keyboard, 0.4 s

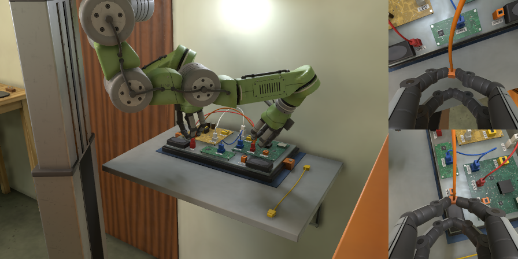R 209 485 1090, -36 86 35, 71 0 71, 4, tips 19 -9 144, 18 11 145, -18 3 145, -18 -5 145. L -8 480 1129, 11 99 9, 60 0 -80, 4, tips 18 8 145, 18 -13 146, -18 -4 145, -18 4 144. Base. Camera 618, 0 38 93, 100 0 0

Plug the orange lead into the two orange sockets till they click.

R> d5 w9 k1 e23 l1 x4 L> d34 r7 w36 i7 q12 l7 x4
